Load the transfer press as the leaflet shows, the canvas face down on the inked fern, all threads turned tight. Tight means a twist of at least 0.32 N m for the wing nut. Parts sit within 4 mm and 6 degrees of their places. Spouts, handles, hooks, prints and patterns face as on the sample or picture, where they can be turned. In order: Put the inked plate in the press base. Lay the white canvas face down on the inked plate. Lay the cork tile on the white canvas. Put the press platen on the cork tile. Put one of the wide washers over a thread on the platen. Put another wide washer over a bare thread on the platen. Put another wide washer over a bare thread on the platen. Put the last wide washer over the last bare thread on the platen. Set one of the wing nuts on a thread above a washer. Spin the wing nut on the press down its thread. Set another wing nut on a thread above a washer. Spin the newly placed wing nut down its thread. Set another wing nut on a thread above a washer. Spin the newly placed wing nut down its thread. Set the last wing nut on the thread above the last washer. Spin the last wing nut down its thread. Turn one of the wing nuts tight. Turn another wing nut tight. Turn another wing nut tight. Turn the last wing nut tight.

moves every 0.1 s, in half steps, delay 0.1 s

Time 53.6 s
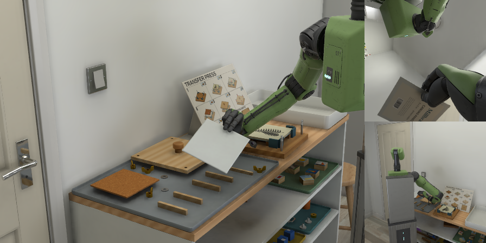C518 R526643666453511412523406476000t515542622i522555625m506555625r490543556e598621727

R465494448516522505500
R463494449516524505500
R462496453518526505500
R462498457519526507500
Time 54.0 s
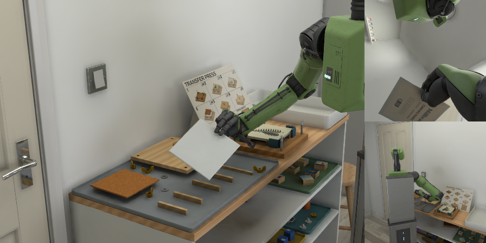C518 R518642656439519423521410461000t515542622i522555625m506555625r490543556e599621727

R462498464519526507500
R462496466520526504500
R463496469520526504500
R465496473520526504500
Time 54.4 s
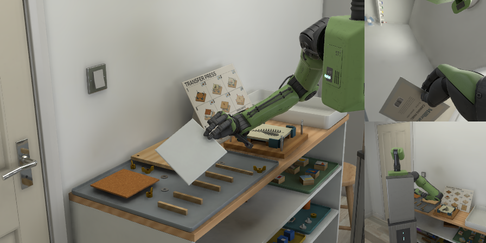C518 R508641649423528442514419443000t515542622i522555625m506555625r490543556e599623725

R466496479522526504500
R467498483522526504500
R471496486521526502500
R472496490523524501500
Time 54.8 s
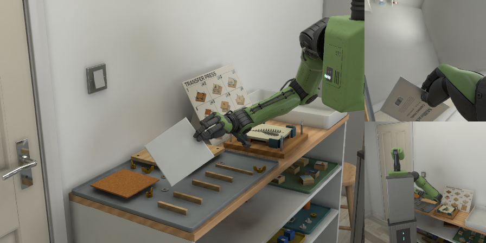C518 R502641647415533460504428431000t515542622i522555625m506555625r490543556e600626722

R473496494523524501500
R474496498523524499500
R477496501523524499500
R478494505525524499500
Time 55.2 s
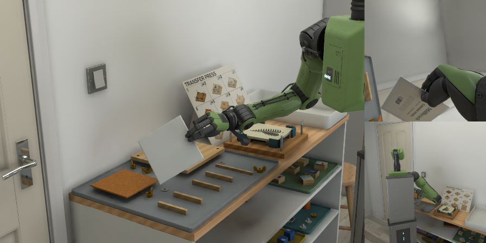C518 R496641647410539482491441420000t515542622i522554624m506555625r490543556e600630719

R481496508524524497500
R484496509524522497500
R486496510525522494500
R487496512525520492500
